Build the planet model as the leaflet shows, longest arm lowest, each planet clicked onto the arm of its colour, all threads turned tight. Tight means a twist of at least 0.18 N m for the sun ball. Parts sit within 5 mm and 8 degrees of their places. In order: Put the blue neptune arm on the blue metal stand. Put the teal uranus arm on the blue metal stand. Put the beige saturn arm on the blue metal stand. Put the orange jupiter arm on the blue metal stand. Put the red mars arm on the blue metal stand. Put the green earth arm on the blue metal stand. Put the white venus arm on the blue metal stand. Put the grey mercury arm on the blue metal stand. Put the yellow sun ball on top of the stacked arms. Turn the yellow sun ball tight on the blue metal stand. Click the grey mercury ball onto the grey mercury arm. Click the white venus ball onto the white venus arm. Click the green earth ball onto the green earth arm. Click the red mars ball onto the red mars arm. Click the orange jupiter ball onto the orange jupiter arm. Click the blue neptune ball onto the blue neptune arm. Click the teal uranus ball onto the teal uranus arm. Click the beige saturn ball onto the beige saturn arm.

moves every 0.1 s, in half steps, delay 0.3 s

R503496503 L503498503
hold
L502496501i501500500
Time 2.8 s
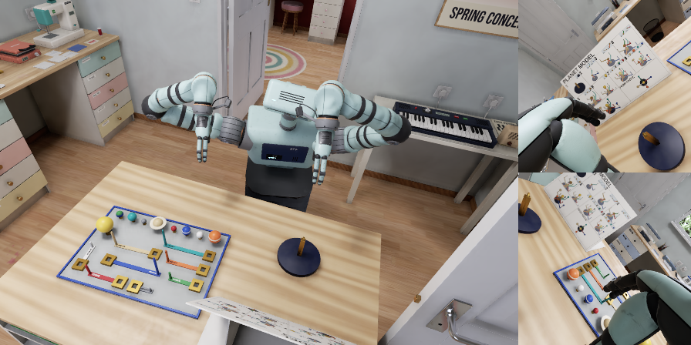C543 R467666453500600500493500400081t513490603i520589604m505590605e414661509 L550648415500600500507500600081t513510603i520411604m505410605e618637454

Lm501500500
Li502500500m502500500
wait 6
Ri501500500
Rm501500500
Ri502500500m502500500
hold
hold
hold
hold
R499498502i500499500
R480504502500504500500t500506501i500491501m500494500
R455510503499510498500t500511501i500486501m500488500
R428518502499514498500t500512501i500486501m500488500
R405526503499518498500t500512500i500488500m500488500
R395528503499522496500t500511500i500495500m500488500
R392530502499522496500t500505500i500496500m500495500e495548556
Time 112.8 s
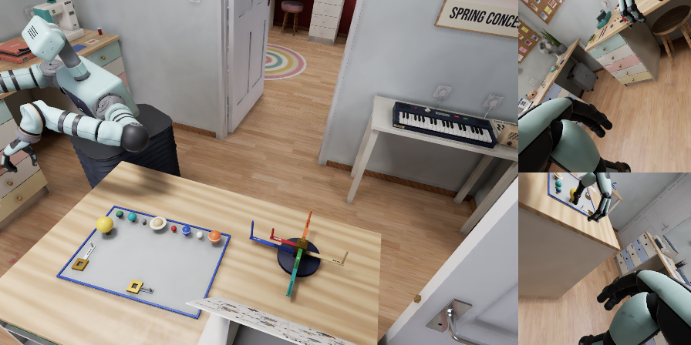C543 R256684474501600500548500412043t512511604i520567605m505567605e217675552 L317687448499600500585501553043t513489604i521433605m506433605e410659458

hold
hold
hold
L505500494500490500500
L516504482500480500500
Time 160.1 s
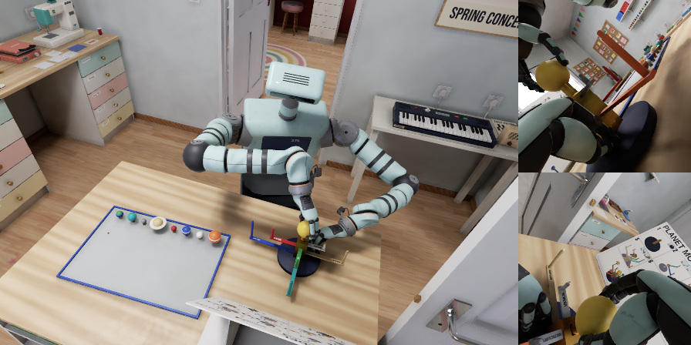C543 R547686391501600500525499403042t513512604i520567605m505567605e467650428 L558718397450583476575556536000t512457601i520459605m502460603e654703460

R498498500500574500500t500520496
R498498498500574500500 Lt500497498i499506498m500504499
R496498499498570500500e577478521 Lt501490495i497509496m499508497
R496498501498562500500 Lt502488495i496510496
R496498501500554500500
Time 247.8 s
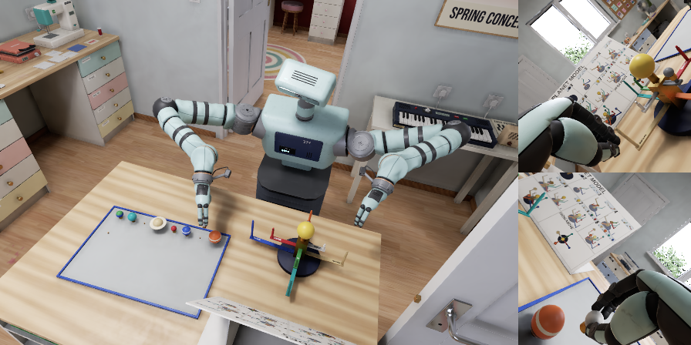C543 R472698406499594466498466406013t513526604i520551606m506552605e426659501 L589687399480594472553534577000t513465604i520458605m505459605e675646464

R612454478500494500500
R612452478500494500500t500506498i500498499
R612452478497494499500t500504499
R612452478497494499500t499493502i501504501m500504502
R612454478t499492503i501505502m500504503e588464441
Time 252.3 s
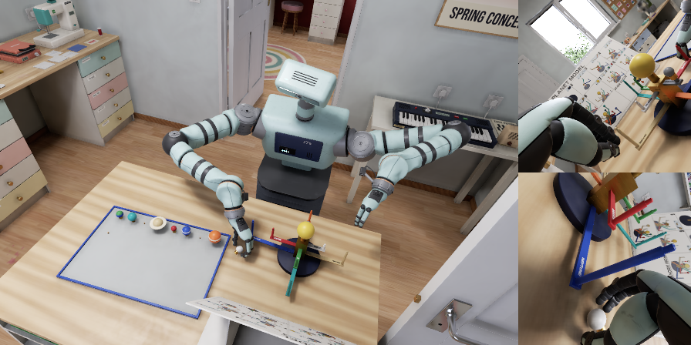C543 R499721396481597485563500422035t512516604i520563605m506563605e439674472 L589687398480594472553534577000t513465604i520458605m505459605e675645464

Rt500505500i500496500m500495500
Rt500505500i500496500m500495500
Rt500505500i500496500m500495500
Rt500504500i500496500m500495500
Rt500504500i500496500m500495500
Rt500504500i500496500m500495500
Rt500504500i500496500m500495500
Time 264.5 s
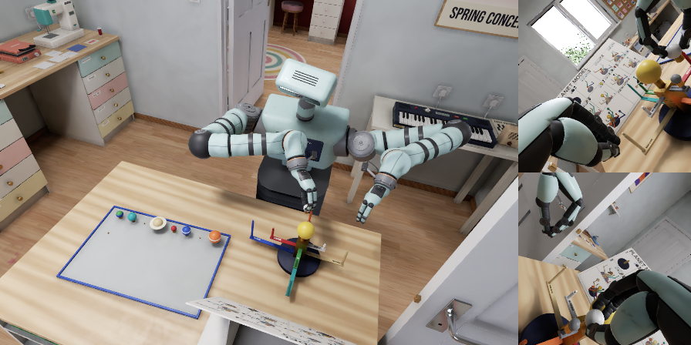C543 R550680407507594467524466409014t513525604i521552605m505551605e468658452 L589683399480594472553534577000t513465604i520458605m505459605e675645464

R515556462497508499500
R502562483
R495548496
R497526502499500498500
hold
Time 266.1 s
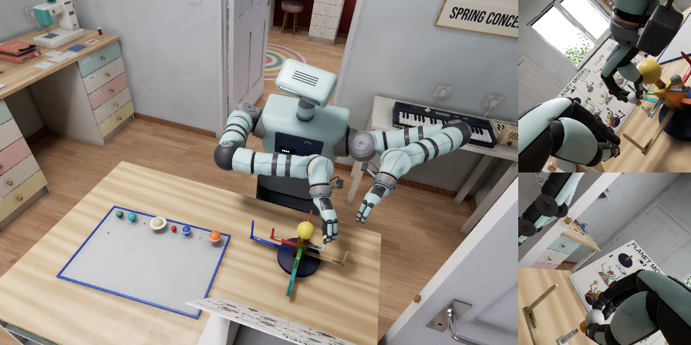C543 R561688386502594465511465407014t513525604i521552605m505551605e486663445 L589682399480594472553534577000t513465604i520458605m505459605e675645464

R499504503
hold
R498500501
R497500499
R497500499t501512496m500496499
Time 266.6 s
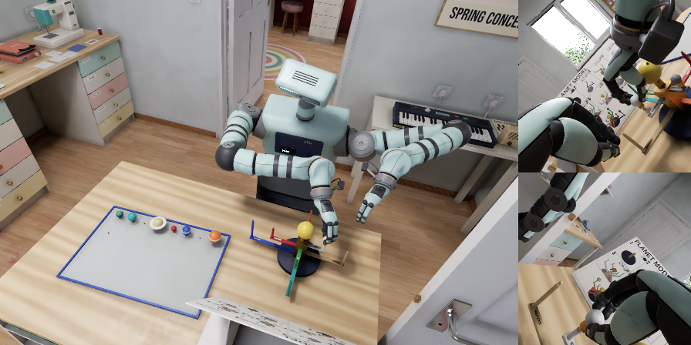C543 R562690386501595467511467406014t513525604i521552605m505551605e487664445 L589683398480594472553534577000t513465604i520458605m505459605e675645464

R498500501
R497500504
R497500504
R499498503
hold
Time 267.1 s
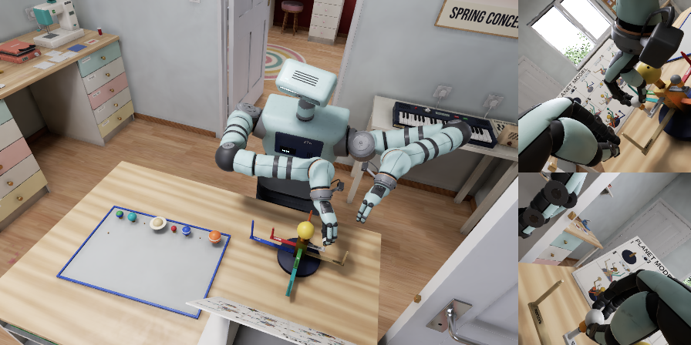C543 R562691386502595467511467406013t512526604i521552605m505552605e487664445 L589682399480594472553535577000t513465604i520458605m505459605e675645464

hold
hold
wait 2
R500498504
hold
hold
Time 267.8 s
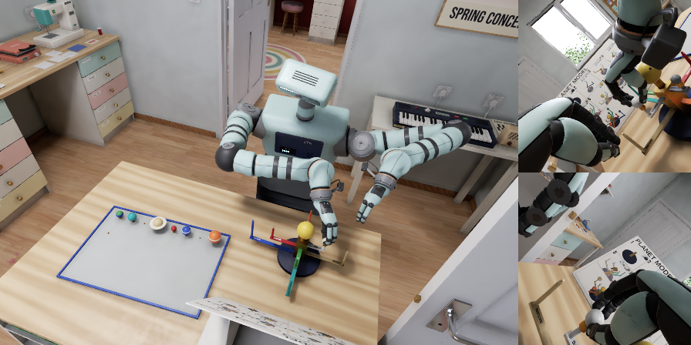C543 R562692386501595467511467406013t512526604i521552605m505552605e487665445 L589682399480594472553534577000t513465604i520458605m505459605e675645464

hold
R499500503t502519493i497490497m500491496
R497502504t504528487i497485494m499486493
R497504504t504528487
R498508501t504529487i497484494m499485493
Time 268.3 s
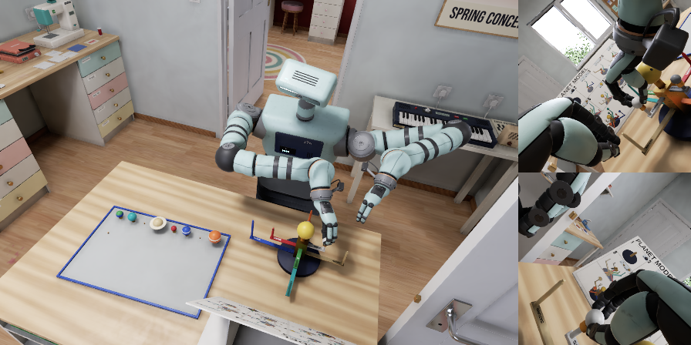C543 R562692386501594467511467406013t512526604i521552605m505552605e487665445 L589682399480594472553534577000t513465604i520458605m505459605e675645464

R500512500t504528487
R500516500
R499518498i498483493
R499520498503500501500
R499520498i498483494m500484492
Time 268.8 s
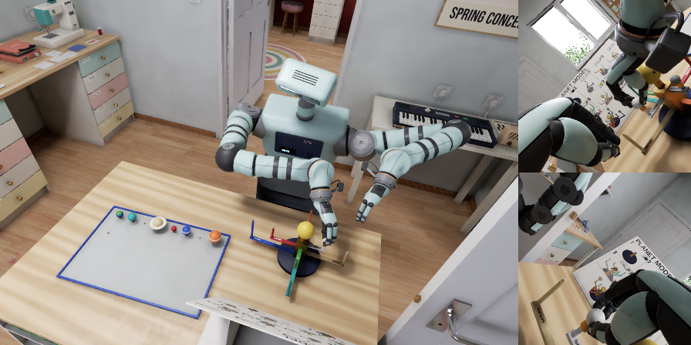C543 R562692386502594467511467406012t512528603i519553605m505552605e487665444 L589682399480594472553535577000t513465604i520458605m505459605e675645464

hold
hold
R502520499
R502518499t503524490i495485495m497484493
R502512499t503520492i495488496m497486494
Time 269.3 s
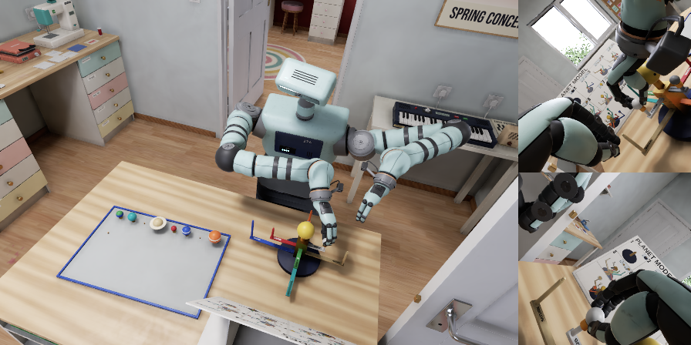C543 R562693386501594466510467406012t512528603i523552605m507553606e487666444 L589682399480594472553535577000t513465604i520458605m505459605e675645464

R500506500t503517494i496489496m497487495
R498500501t503515495i497490497m498489496
R498496501t504514496i498491497
R499494503t504514496i498492498m500491497
R497492504t503514496i498493498m500492497
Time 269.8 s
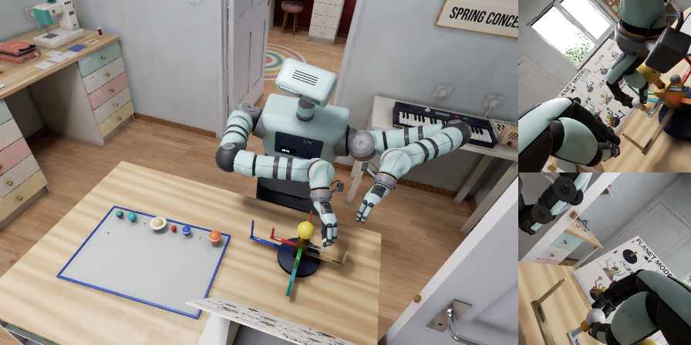C543 R562692386501594467511467406012t511527603i521552605m506553606e487666444 L589683399480594472553534577000t513465604i520458605m505459605e675645464

R497492504t503514495i499495498m500494497
R499490503
Re503490501
Ri499496499
Rm500495498
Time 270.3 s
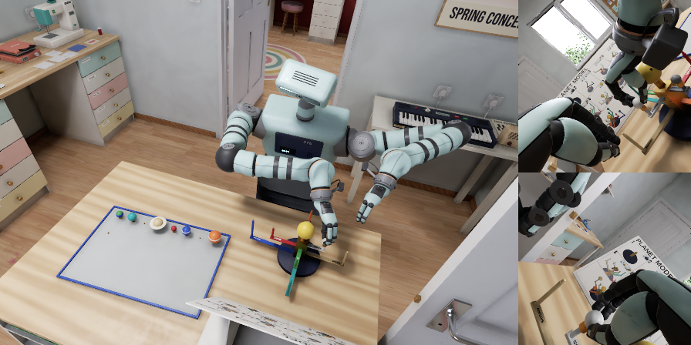C543 R562692386501595468511468406013t511526604i520551605m505551606e487665444 L589682398480594472553535577000t513465604i520458605m505459605e675645464

Rt500504499i500501500m500498499
Rt500500501i500501500m500499499
Rt500501500m500499500
Rt500500499m500501500
Rt500500499i500501500m500502500
R498502501t500499500i500502500m500503500
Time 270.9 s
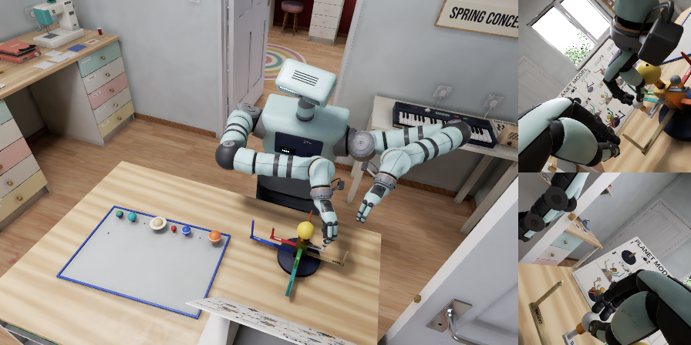C543 R562690386501595468511468406007t512529603i520549604m505550604e487663445 L589682399480594472553535577000t513465604i520458605m505459605e675645464

Rt501498500i500503500m500503500
Rt501493501i500507501m500508501
Rt501486502i500511501m500510501
Rt501484502
Rt501489501i500507500m500505500
Rt500498500
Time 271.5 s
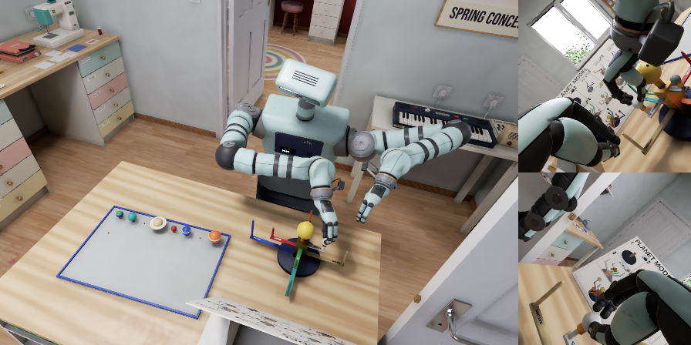C543 R562691386501595468511468406014t512527602i520552604m505554605e487663445 L589682399480594472553535577000t513465604i520458605m505459605e675645464

Rt500502500
hold
hold
hold
R499494503
R499490503
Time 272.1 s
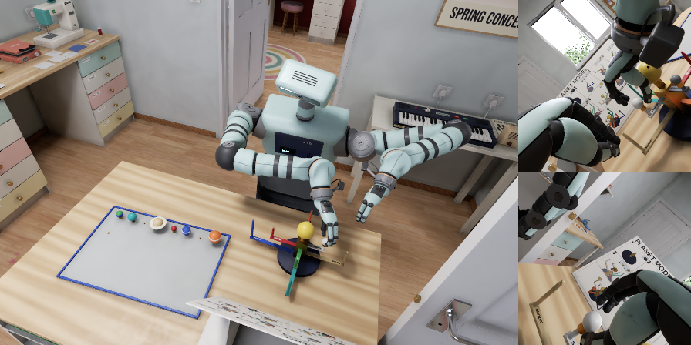C543 R562691386501595468511468406035t513515604i520563605m505563605e487663445 L589682399480594472553535577000t513465604i520458605m505459605e675645464

R499482503
R497474504
R499466503
R500460504
R500452504
R491446508
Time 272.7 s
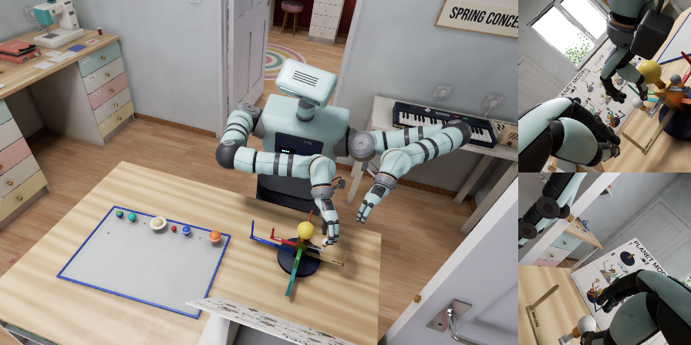C543 R562688386501595468511468406034t513516604i520563605m505563605e487662445 L589682399480594472553534577000t513465604i520458605m505459605e675645464

R458456524
R422474542500502500500
R401494552
R393510554500502500500
R392520556500504500500
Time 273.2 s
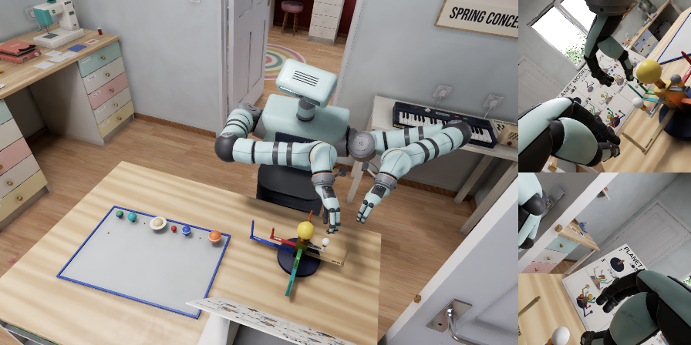C543 R559676388501595468511468406034t513516604i520563605m505563605e484655447 L589683398480594472553535577000t513465604i520458605m505459605e675645464

R392522556
R390522557503504501500
R390524557503504501500
R388524554502504499500
R386524550
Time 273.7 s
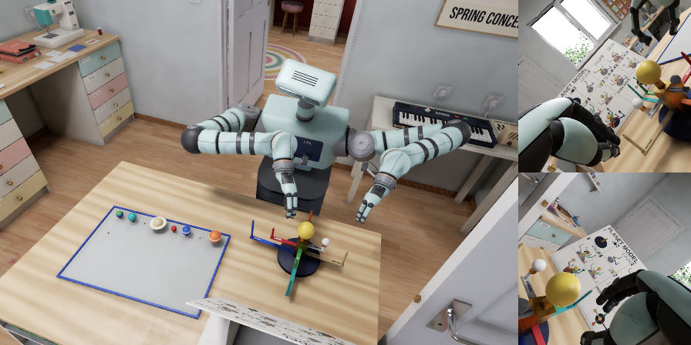C543 R530679402501594466509466406034t513516604i520563605m505563605e456658458 L589682398480594472553535577000t513465604i520458605m505459605e675645465

R386524546
R386524542501504502500
R384524538
R383522536502504499500
R382522530
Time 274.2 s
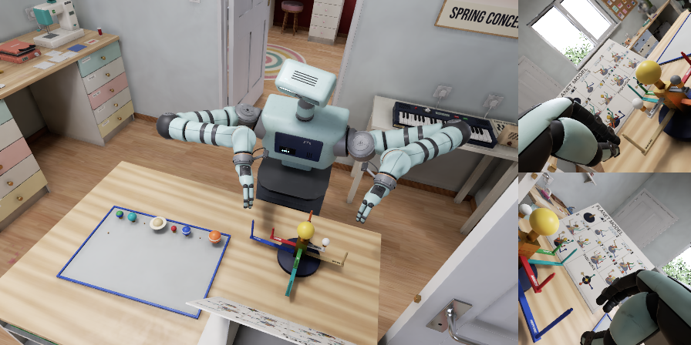C543 R500686416501594466506466406034t513516604i520563605m505563605e431663486 L589682399480594472553535577000t513465604i520458605m505459605e675645465

R383522525500504500500
R383522520
R383522516500502500500
R381522512500504500500
R380520508
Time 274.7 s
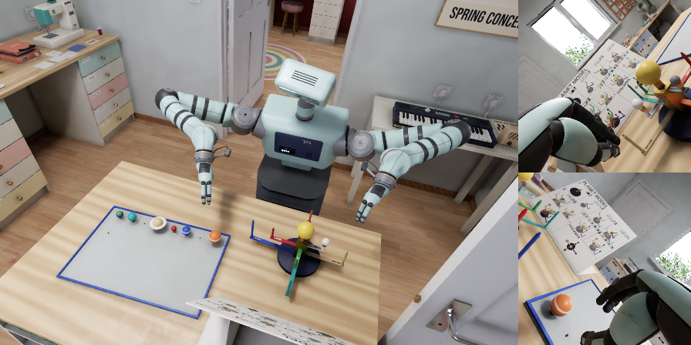C543 R467693424500594466503466406034t513516604i520563605m505563605e424658523 L588682399480594472553535577000t513465604i520458605m505459605e675645464

R381520505500502500500
R381522505500504500500
R378522504
R381520505499502503500
R386520505498502501500
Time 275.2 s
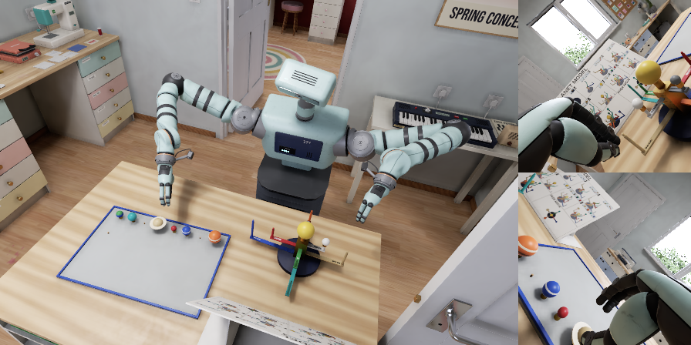C543 R434700427501594466501466406034t513516604i520563605m505563605e428651535 L588682399480594472553534577000t513465604i520458605m505459605e675645464

R392520504498502501500
R419514502
R449508503501502502500
R477502504
R497498502
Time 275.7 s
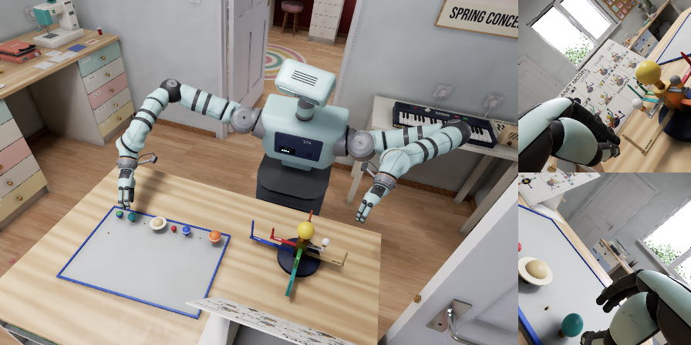C543 R401706427500594466498466406034t513516604i520563605m505563605e426657531 L588682399480594472553534577000t513465604i520458605m505459605e675645464

hold
hold
hold
hold
hold
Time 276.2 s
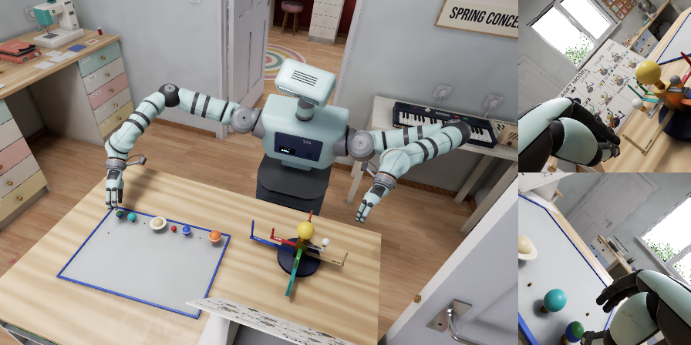C543 R394708428499594466497466406034t513516604i520563605m505563605e425659529 L588682399480594472553534577000t513465604i520458605m505459605e675645464

R504496500
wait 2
R502498503
hold
R501504502
R500518500
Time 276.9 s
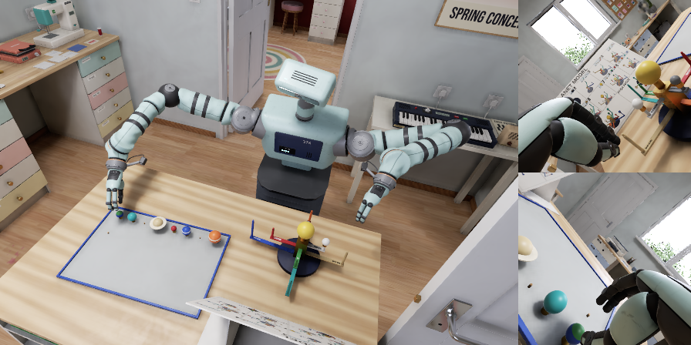C543 R395708427499594466497466406034t513516604i520563605m505563605e425659529 L588682399480594472553534577000t513465604i520458605m505459605e675645464

R500526500
R500526500
R501522502
R502520503
R504514503
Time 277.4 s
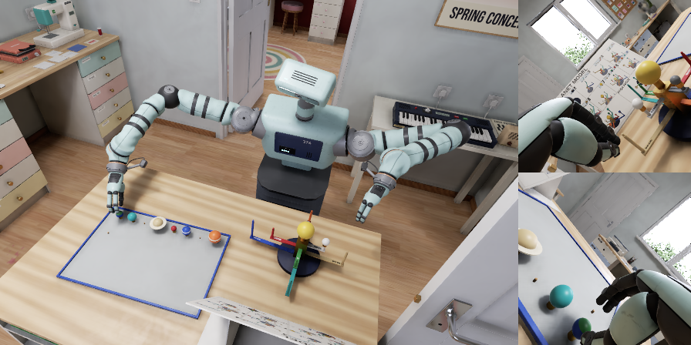C543 R394712427499594466497466406034t513516604i520563605m505563605e424661528 L588682399480594472553534577000t513465604i520458605m505459605e675645464

R503504501
hold
hold
Rt500503500i500498500m500497500
Rt500508500i500493500m500491500
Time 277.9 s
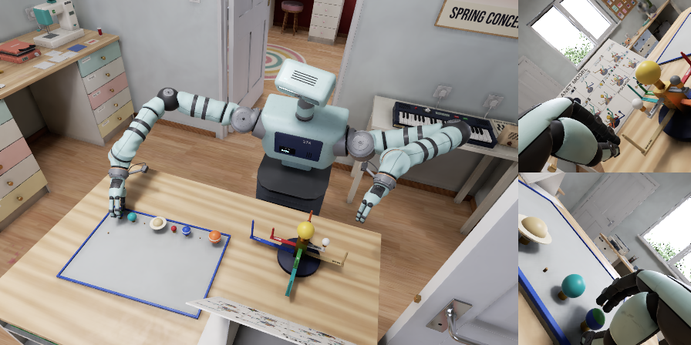C543 R395717427499594466497466406034t513516604i520563605m505563605e424662527 L588682399480594472553534577000t513465604i520458605m505459605e675645464

Rt500512500i500489500m500488500
Rt500511500i500489500m500492500
Rt500504500i500496500m500494500
Rt500501499i500500499m500497499
Rt500506498i499498499m500495498
Rt501512496i499495498m499493496
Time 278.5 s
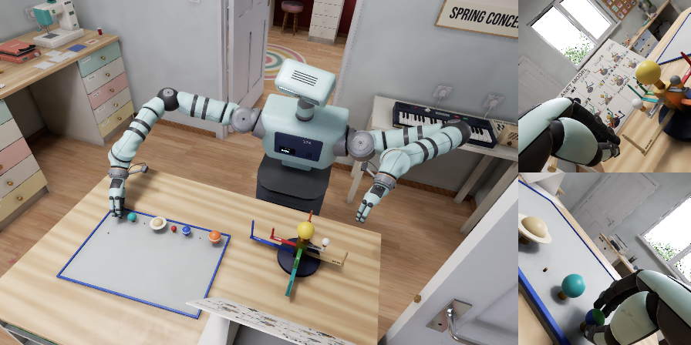C543 R394717427499594466497466406018t513524605i520554605m506554606e424662527 L588682399480594472553534577000t513465604i520458605m505459605e675645464

Rm499494497
Rt501509498i500497500
hold
Ri499496499
hold
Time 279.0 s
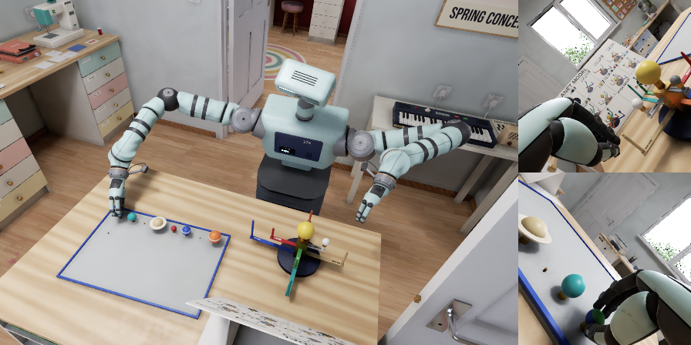C543 R395717427499594466497466406016t513525604i520553605m505553605e424662527 L588682399480594472553534577000t513465604i520458605m505459605e675645464

R501494502t500509497
R501472502
R505444502t500510497
R519424496497498499500t500510497i500495498m500494498
R537416488500496500500
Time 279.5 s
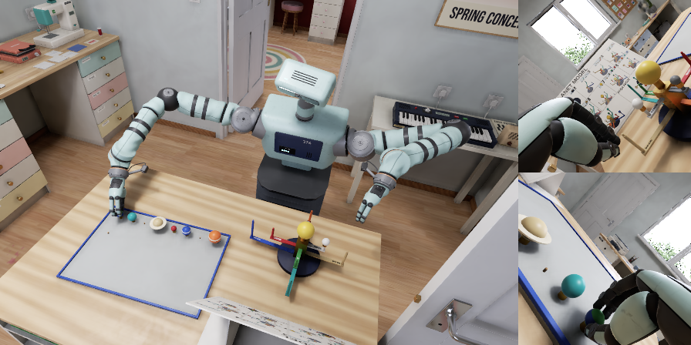C543 R394717427499594466497466406016t513525604i520553605m505552605e424662527 L588682399480594472553534577000t513465604i520458605m505459605e675645464

R565432477500494500500t500510497
R592454469500492500500t501511497i499495499
R607470462500490500500t501512497m500493498
R614478458499490498500
R616482457499492498500i499494498e495508466
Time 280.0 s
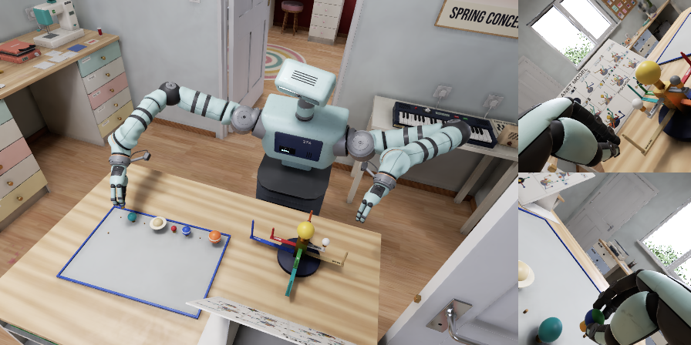C543 R403699424500594466500466406014t513525604i520553604m505552605e425657529 L588682399480594472553534577000t513465604i520458605m505459605e675645464

R617484459500490500500e495508455
R617484459500490500500e496510447
R617484459499490498500
R617484459499490498500
R617484459500490500500
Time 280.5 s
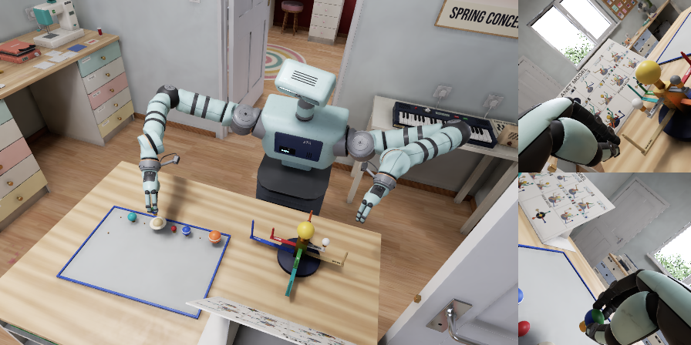C543 R433694412503594466508466406014t513526604i520552605m505552606e424658522 L588682399480594472553534577000t513465604i520458605m505459605e675645464

R616484457500490500500
R614484458499492498500
R615484460499492498500
R615484460498490501500e536504406
R615484460498490501500e545498408
